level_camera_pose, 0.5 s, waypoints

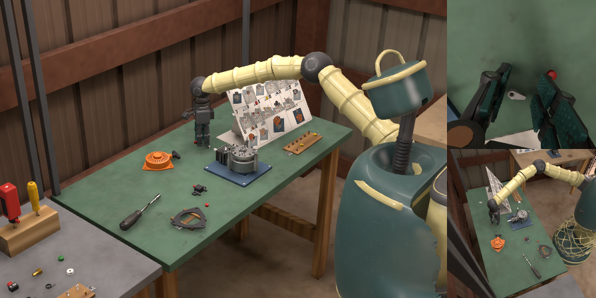R -83 1240 2215, 1 100 0, -20 0 98, 38. Base. Camera 1279, 0 50 86, 100 0 0
R479810804501600500480500598038 B500500500

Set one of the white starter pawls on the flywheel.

R482812805500600500481500598038
